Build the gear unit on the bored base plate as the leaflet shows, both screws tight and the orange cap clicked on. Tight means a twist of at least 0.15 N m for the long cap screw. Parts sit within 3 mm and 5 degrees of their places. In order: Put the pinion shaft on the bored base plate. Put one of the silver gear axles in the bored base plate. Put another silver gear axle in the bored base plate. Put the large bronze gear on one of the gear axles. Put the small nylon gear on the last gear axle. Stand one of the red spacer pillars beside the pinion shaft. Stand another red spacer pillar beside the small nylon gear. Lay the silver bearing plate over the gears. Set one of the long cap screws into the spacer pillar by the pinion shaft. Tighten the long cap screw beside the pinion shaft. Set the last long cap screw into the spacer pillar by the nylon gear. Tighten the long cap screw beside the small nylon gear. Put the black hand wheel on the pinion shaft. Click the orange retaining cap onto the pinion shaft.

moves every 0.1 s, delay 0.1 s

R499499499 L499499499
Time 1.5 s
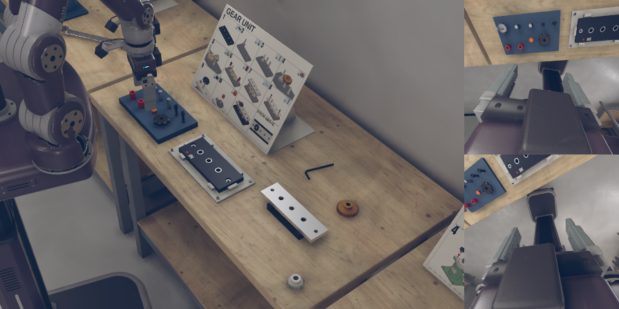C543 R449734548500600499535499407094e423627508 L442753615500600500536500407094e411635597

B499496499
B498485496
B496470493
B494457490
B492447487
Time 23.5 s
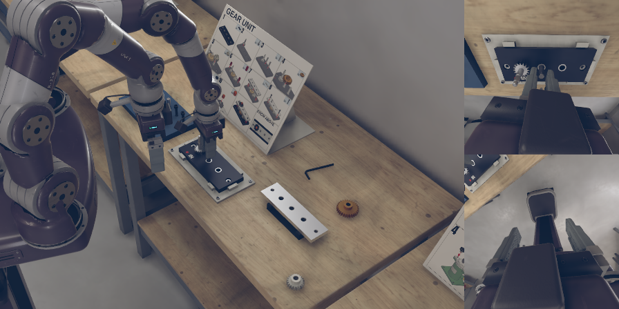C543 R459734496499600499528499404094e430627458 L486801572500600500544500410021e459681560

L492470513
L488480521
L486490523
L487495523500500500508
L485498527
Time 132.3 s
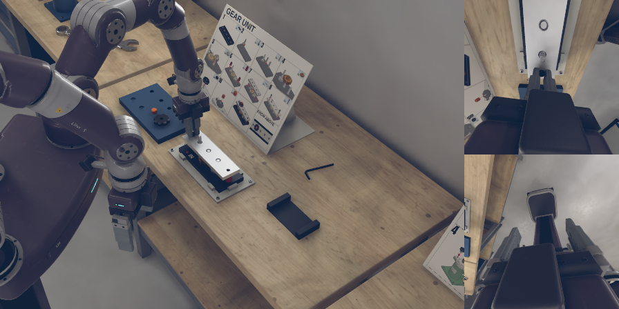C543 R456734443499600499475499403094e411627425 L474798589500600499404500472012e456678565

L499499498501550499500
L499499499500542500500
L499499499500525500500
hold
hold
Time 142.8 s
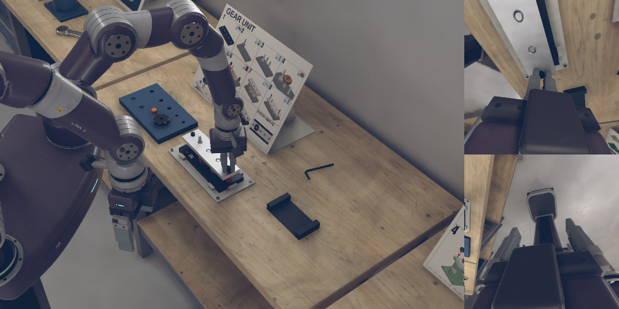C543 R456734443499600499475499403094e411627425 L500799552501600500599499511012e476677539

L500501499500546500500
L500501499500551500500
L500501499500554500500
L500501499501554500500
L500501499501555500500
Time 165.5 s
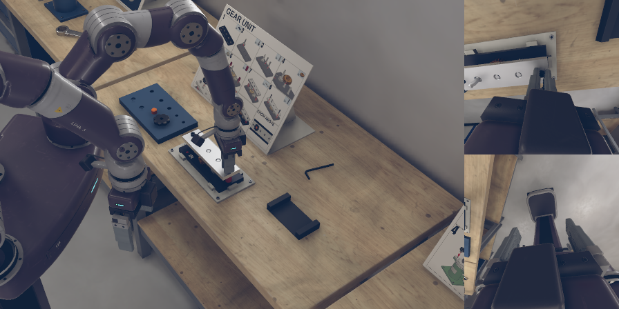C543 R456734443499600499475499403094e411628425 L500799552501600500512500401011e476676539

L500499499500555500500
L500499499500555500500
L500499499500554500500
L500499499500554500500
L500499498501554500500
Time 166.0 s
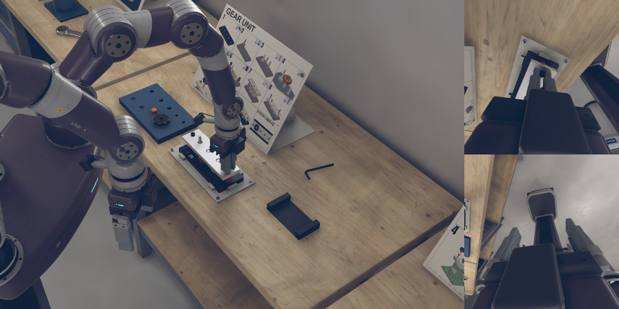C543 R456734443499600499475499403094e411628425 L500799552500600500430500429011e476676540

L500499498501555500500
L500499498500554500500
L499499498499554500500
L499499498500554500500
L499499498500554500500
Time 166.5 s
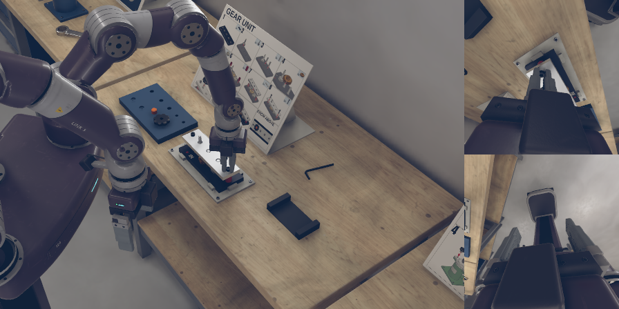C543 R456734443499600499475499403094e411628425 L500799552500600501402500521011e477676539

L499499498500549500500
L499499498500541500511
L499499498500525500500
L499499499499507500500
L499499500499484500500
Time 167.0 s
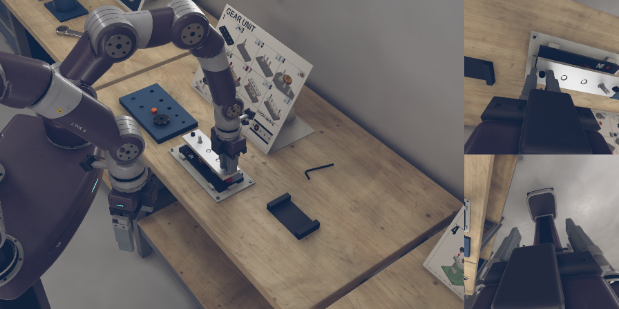C543 R456734443499600499475499403094e411628425 L501799552500600500437500578022e477676539

L499499500500467500500
L499499499500455500500
L499499499500449499500
L498498499500446499500
L498498499500445500500
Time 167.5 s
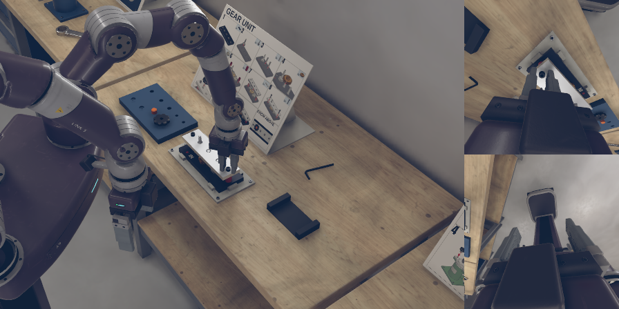C543 R456734443499600499475499403094e411628425 L501799552501600500400501509022e477676540

L499499499500445500500
L499499500500446500500
L499499500500446500500
L499499499500446500500
L499499499499446500500
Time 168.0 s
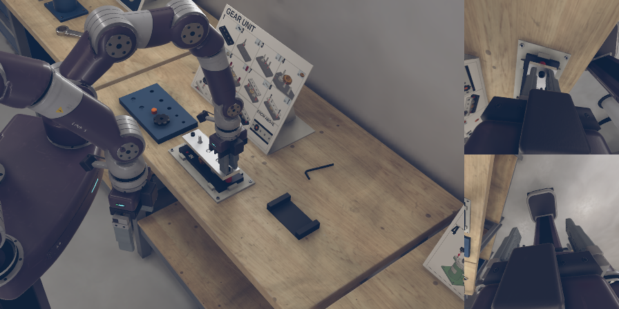C543 R456734443499600499475499403094e411628425 L501799552501600501431501428022e477676539

L499498499499445500500
L499498499500445500500
L499499499500446500500
L499499499500446500500
L498499500500446500500
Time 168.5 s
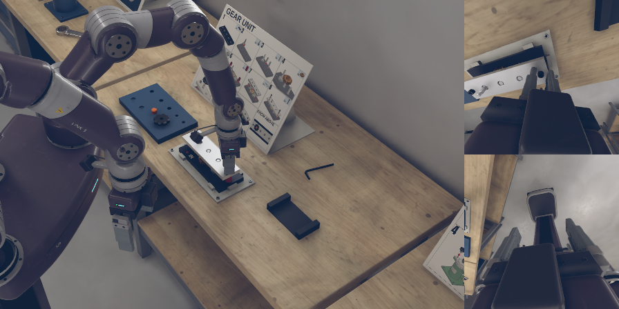C543 R456734443499600499475499403094e411628425 L501799552500600500523500403022e477676539

L499499500500445499500
L499499499500446499500
L499499499500446500500
L499498499500445500500
L499498499500446499500
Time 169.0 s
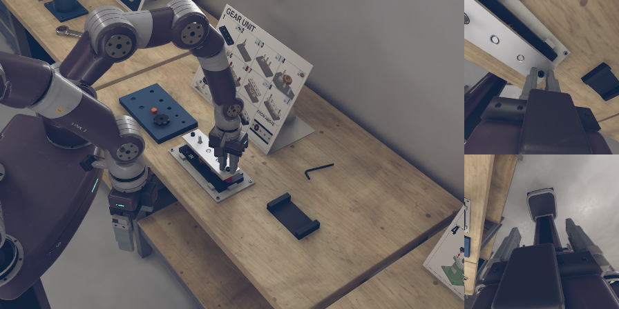C543 R456734443499600499475499403094e411628425 L501799552500600501594500467022e477676539

L499499499500445499500
L498499500499445500500
L499499500499446500500
L499499499500446500500
L499499499500446500500
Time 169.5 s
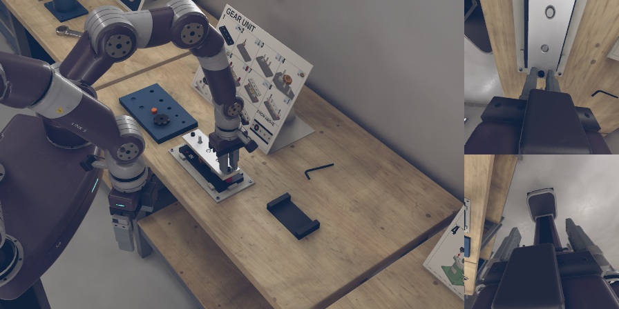C543 R456734443499600499475499403094e411628425 L501799552500600500573500569022e477676540

L499498499500445499500
L499498499501446499500
L499499499500452500500
L499499499500459500500
L499499500500475500500
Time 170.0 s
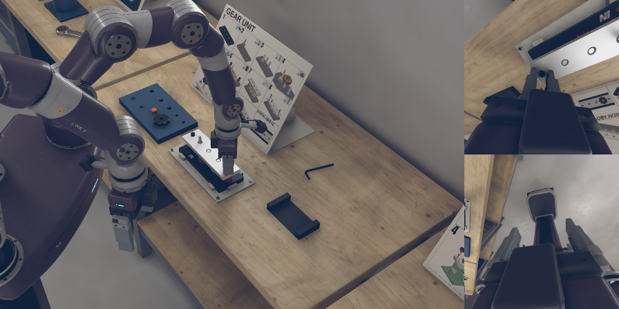C543 R456734443499600499475499403094e411628425 L501798552501600500497500600022e477676539

hold
hold
L498498499500500500479
hold
hold
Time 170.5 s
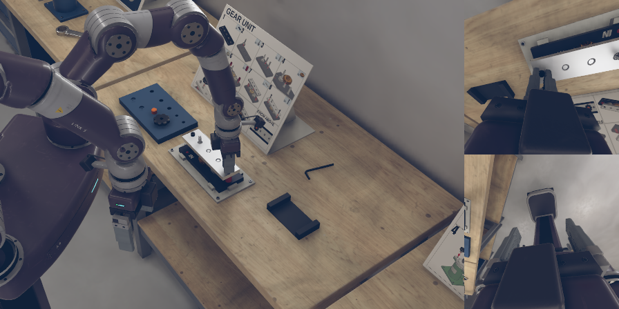C543 R456734443499600499475499403094e411628425 L501798552501600500481500598012e477676540

hold
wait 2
L499499499500517500500
L499499499500535500500
L499499499500546500500
L499499499500551500500
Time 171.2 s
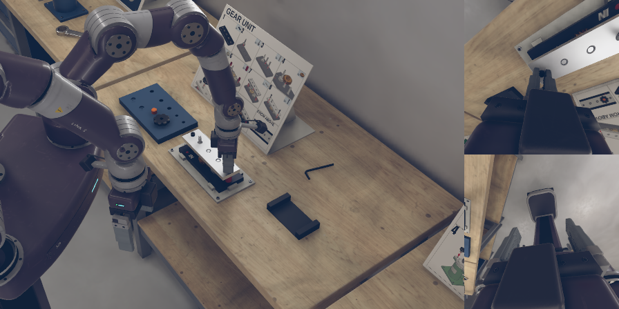C543 R456734443499600499475499403094e411627425 L501798552500600500515500599012e477676540

L499499499500553500500
L499499499500554500500
L499499499500554500500
L499499499500554500500
L499499499500555500500
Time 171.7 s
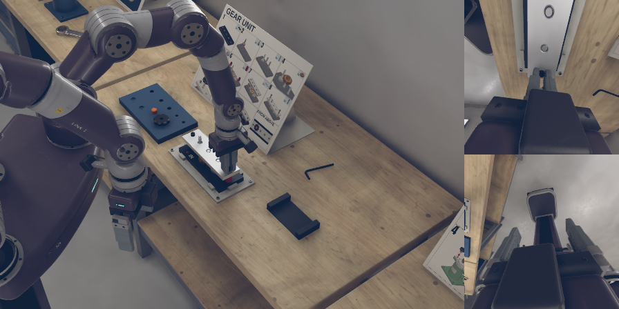C543 R456734443499600499475499403094e411628425 L500799552500600500594500534012e477676539

L499499499500555500500
L499499499500554500500
L499499499500555500500
L499499499500554500500
L500499499500554500500
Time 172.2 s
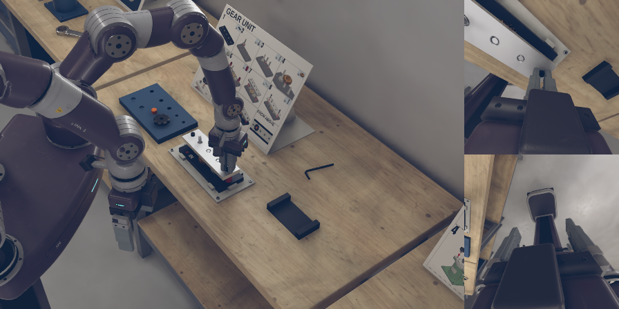C543 R456734443499600499475499403094e411628425 L500799552500600500579500439012e477676539

L500499499500555500500
L500499499500554499500
L500499499500554499500
L500499499500555500500
L500499499501554500500
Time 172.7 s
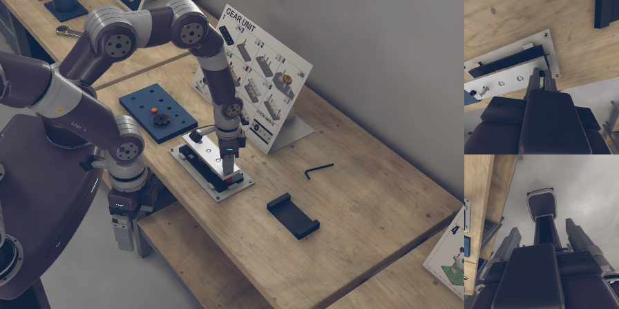C543 R456734443499600499475499403094e411628425 L500799552500600500502500400012e477676540

L500499499500554499500
L499499499500555500500
L499499499501555500500
L499499499501555500500
L499499499500554500500
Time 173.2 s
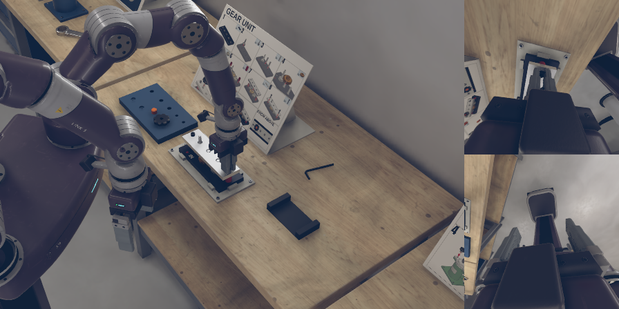C543 R456734443499600499475499403094e411628425 L500799552500600501417501445011e477676539

L499499499500554500500
L499499499500555500500
L499499499500555500500
L499499499500554500500
L500499499500550499500
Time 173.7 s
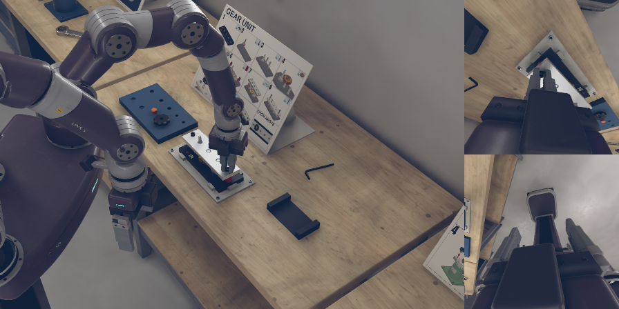C543 R456734443499600499475499403094e411628425 L500799552500600500412500548012e477676539

L500499499500542499500
L500499500500525500500
L500499499500509500500
hold
hold
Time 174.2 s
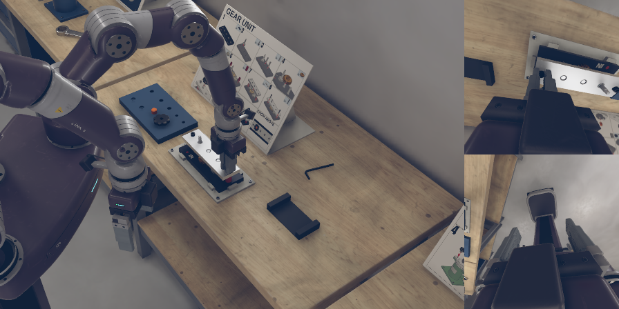C543 R456734443499600499475499403094e411628425 L500799552500600500438500578012e477676539

L500499499500500499510
hold
L500499499500500500500
hold
L498498499
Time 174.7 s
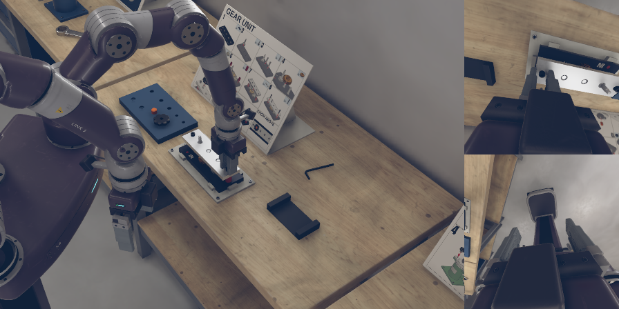C543 R456734443499600499475499403094e411628425 L501799552500600500438500578022e477677539

L498492500500498500500
L497485502500496500500
L491482509500492500500
L483483518500488500500
L475488528500484500500
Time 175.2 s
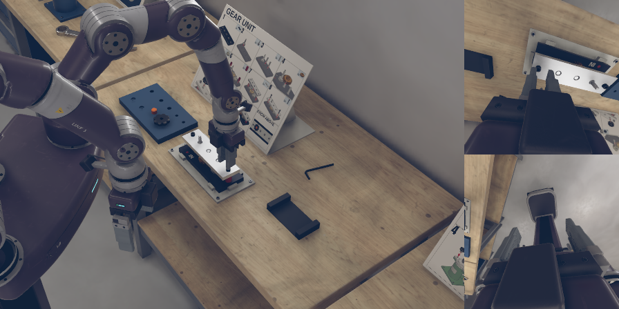C543 R456734443499600499475499403094e411628425 L497792556500600500430500571022e473671542

L470492536500482500540
L467495539500482500540
L466496540500482500540
L466497540501481501513
L466498540501482501500
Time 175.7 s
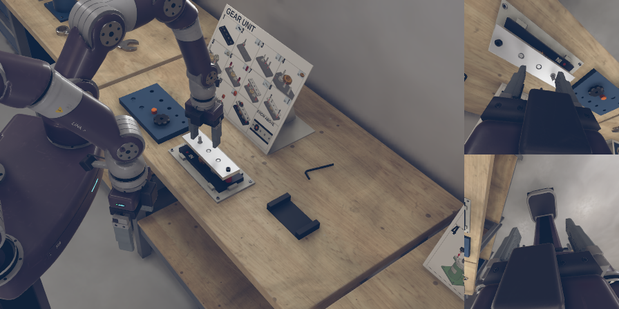C543 R456734443499600499475499403094e411628425 L482790574501600500412501547062e463668553

L466500540501482501500
L467503540501482500500
L467507539500481500500
L467509539500481501500
L467510540501482501500
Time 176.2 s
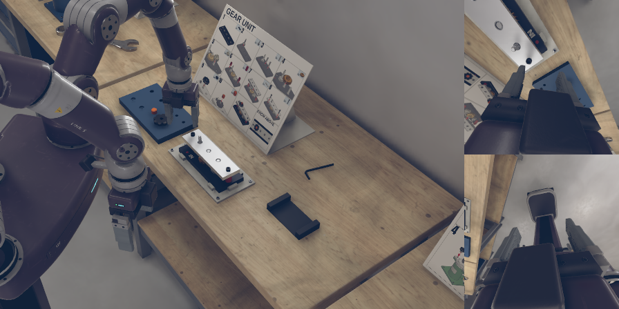C543 R456734443499600500475499403094e411628425 L463793597501600499401501512065e448673569

L468511539501482501500
L470511536501483501500
L474511531501486501500
L481511523501490500500
L488510514501493500500
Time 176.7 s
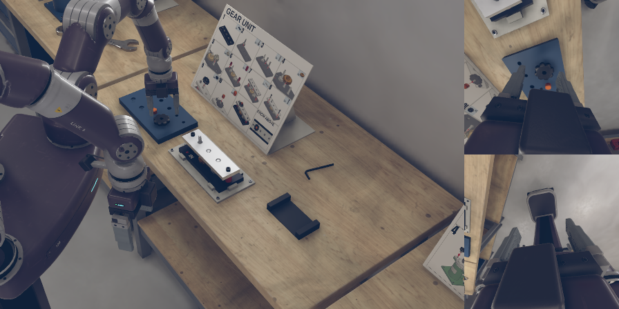C543 R456734443499600500475499403094e411628425 L449799614500600499401500485065e438682578

L494508506
L498505502
L500502500501499500500
hold
hold
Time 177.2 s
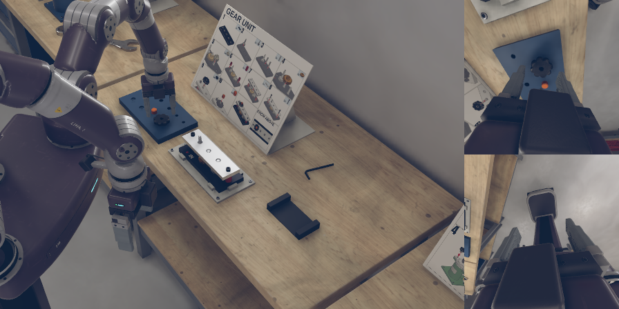C543 R456734443499600499475499403094e411627425 L447802616500600500402500481065e437685579

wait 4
L500499499
hold
hold
L500504499
L500509499500501500500
L500513498500501501500
L500514499
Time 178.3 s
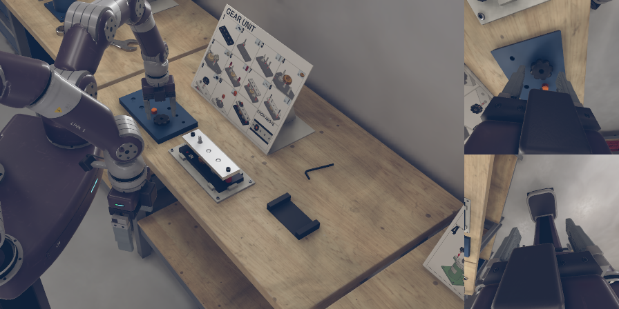C543 R456734443499600499475499403094e411628425 L448804616500600500402500482065e437687580

L500513498
L500509499
L500504499
hold
hold
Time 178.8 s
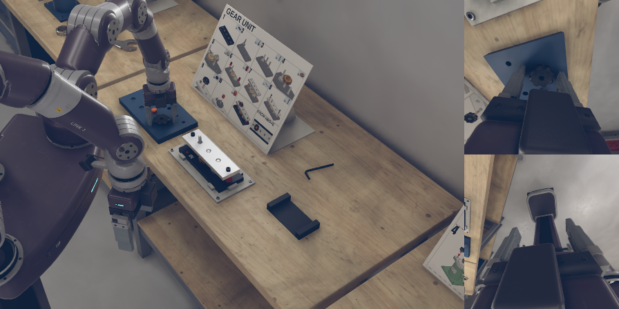C543 R456734443499600499475499403094e411628425 L448810615499600500402499482065e438692580

L499499499500500500460
L499499499500500500460
L500499499500500500460
L500499499500500500490
L500498499501500500490
L500493499501500500490
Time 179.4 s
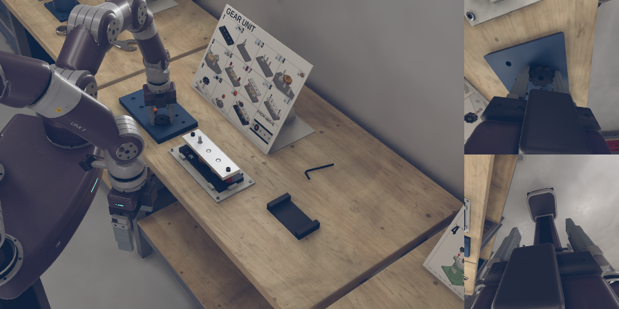C543 R456734443499600499475499403094e411628425 L448810615499600500402499482048e438692580

L502486497
L508479490499499500500
L516475481499498500500
L523475472499498500500
L528477467499498500500
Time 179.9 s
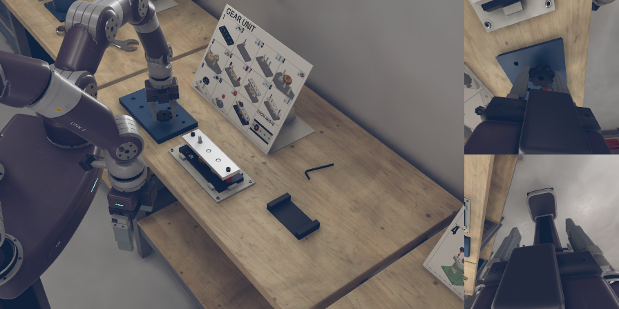C543 R456734443499600499475499403094e411628425 L451802612499600501402500480048e440684578

L531480464499497499500
L532481464
L532482463499498500500
L531483463499498500500
L529487465499498500500
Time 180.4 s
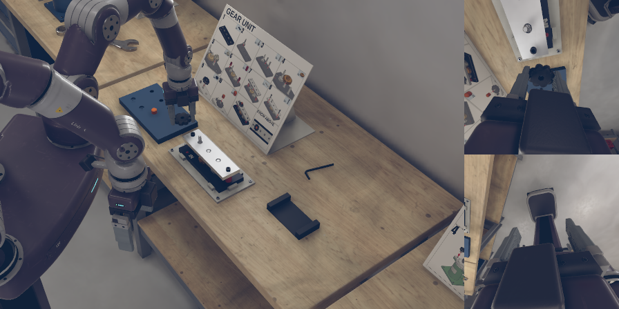C543 R456734443499600499475499403094e411628425 L468792594500600501403500476048e451672566

L525491470499498499500
L518497478
L511503486499499500500
L505505493
L501504498
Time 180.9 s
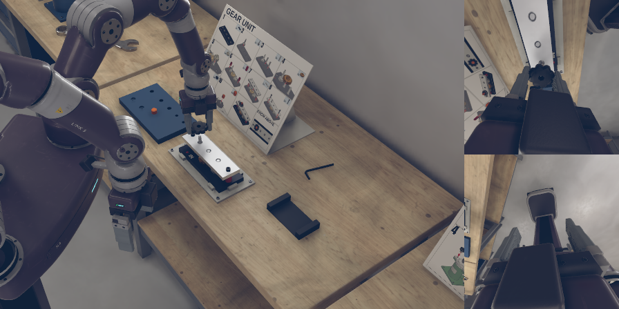C543 R456734443499600499475499403094e411628425 L479789581500600500404500474048e459669558

hold
L499500499
hold
hold
hold
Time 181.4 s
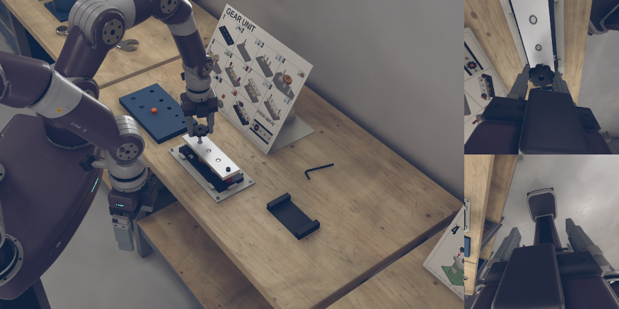C543 R456734443499600499475499403094e411628425 L480790581500600499404500474048e460670558

L499502499
L498506498501500500500
L498507498
L498507499
L499508499
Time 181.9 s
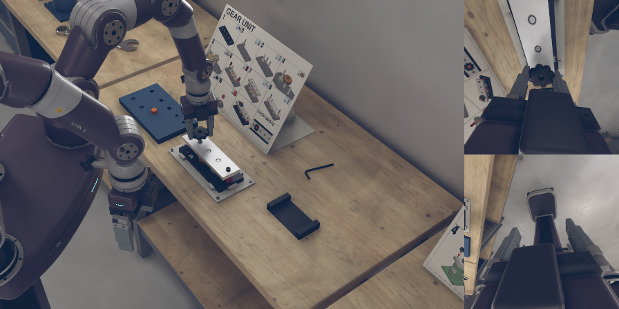C543 R456734443499600499475499403094e411628425 L480793581500600500404500473048e461672559

L499509499
L499509499
L499509499
L500508499
L499507499
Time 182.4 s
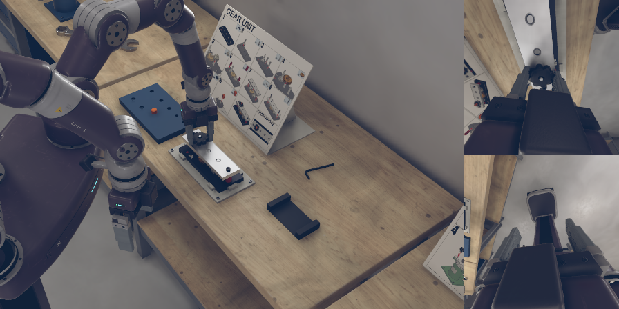C543 R456734443499600499475499403094e411628425 L480799581500600500404500473048e462677560

L499504499
hold
hold
hold
L499503499500500500510
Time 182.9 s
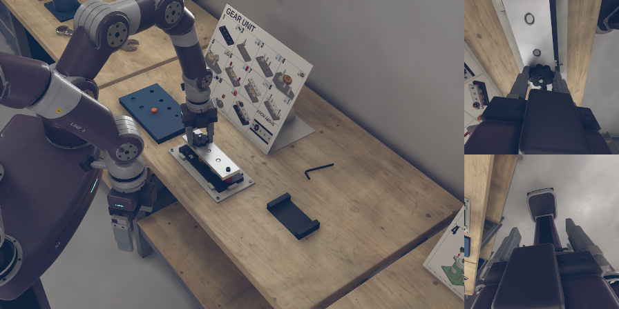C543 R456734443499600499475499403094e411628425 L480799581500600500404500474048e462677560

hold
L500501499
hold
L500496499
L500489499
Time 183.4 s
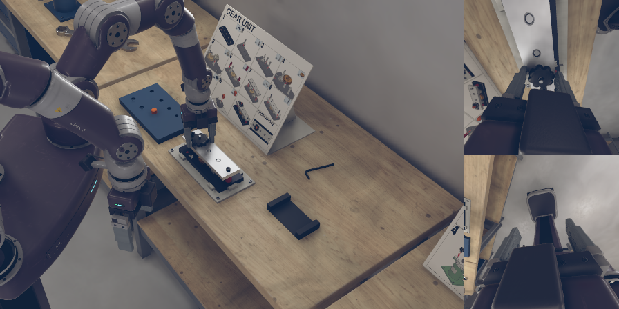C543 R456734443499600499475499403094e411628425 L479800581500600500404500474058e462678560

L498481501500496500500
L494475505500490500500
L488478511500487500500
L483487519500486500500
L481495522500486500500
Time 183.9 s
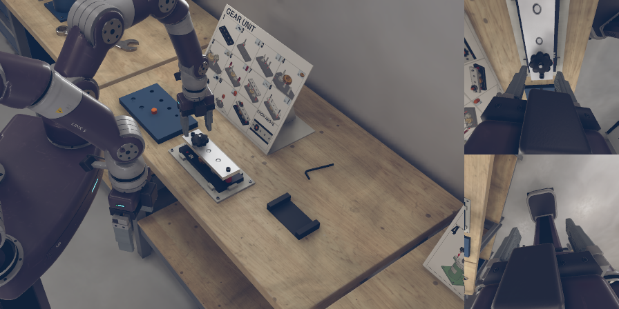C543 R456734443499600500475499403094e411628425 L476790584500600501408500460058e458670560

L483500521500485500500
L482503521500484500476
L478505524500484500500
L475506528500484500500
L474507531500483501500
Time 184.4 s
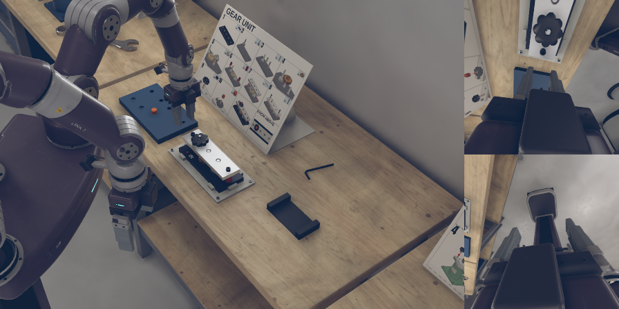C543 R456734443499600500475499403094e411628425 L466792597500600500423500436034e451672567

L474508532501482501500
L474508531501481500500
L474507531501481500500
L474507531501481500500
L474507531501482500500
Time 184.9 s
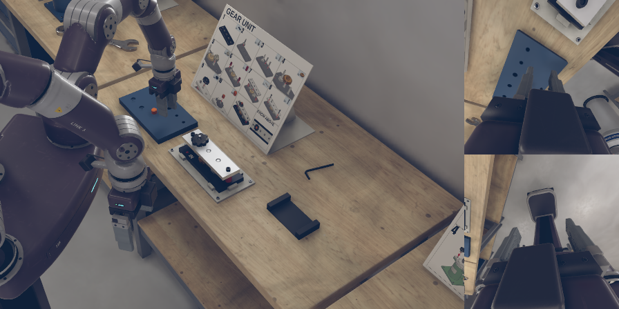C543 R456734443499600500475499403094e411627425 L452796613500600500449500414034e441679576

L474508530501482500500
L478509526501484501500
L485510518501488501500
L492509510501493500500
L496507504
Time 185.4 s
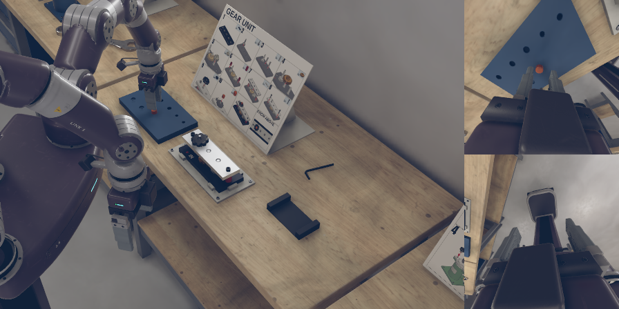C543 R456734443499600499475499403094e411627425 L441802626500600500474500403034e432689583

L499503501
L500501499
hold
hold
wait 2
L499505500
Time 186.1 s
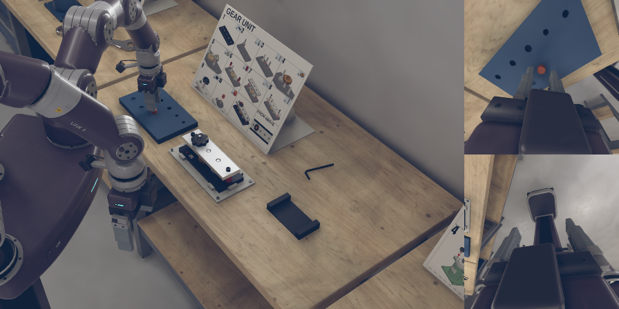C543 R456734443499600499475499403094e411628425 L440803627500600500475500403034e432692583

L499510500
L500512499500499501500
L500510499
L500506499
hold
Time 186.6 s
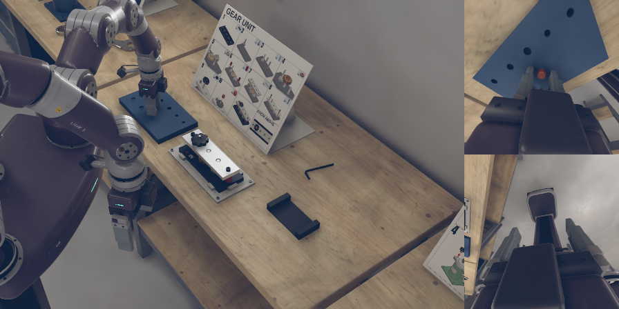C543 R456734443499600499475499403094e411628425 L440809627499600500476500403034e432697584

hold
L499499499500500500466
hold
L500499499
hold
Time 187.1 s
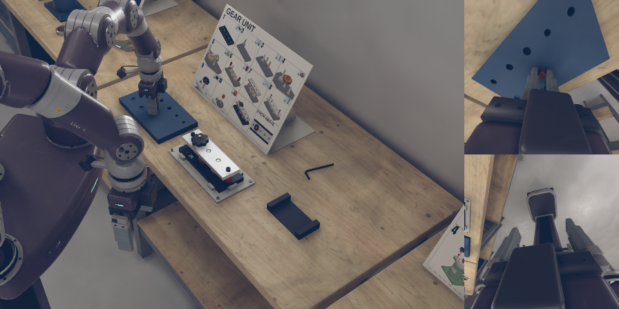C543 R456734443499600499475499403094e411628425 L440809627499600500476500403017e432697584

L500498499
L500492498500499499500
L502485496500498499500
L508480488500495500500
L516478479500491501500
L524480470500489500500
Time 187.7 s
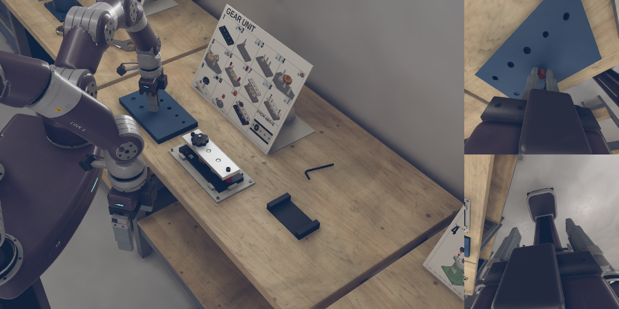C543 R456734443499600499475499403094e411628425 L442804625500600500480500402017e433691583

L530483463499489500500
L532485460499489500500
L531485460499489500500
L531484460499489500500
L531484460499489499500
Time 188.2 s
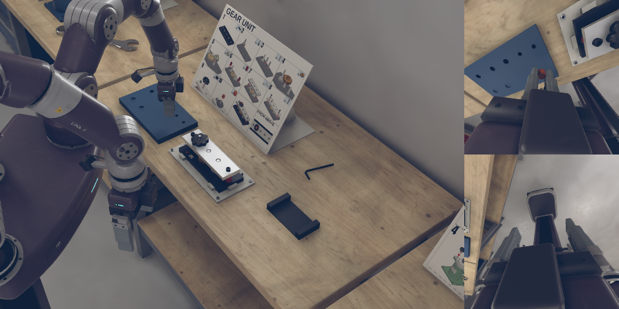C543 R456734443499600499475499403094e411628425 L457795608499600501500501400017e443678574

L531485460499489499500
L531486460499489500500
L529488463499489500500
L526491467499490499500
L519497476499493499500
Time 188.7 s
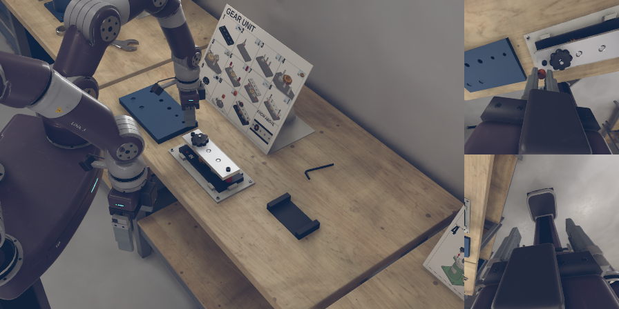C543 R456734443499600499475499403094e411628425 L473788588499600501520501402017e455668561

L511502485499496500500
L505505492499498500500
L502504497
L500502499
hold
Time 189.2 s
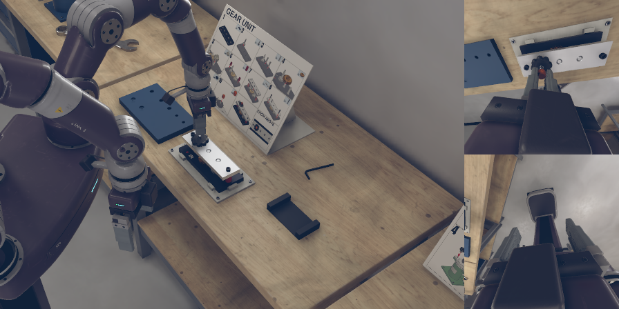C543 R456734443499600499475499403094e411628425 L480789581500600500527500404017e459669558

hold
hold
hold
L499503499
L498506499501500500500
L498507499
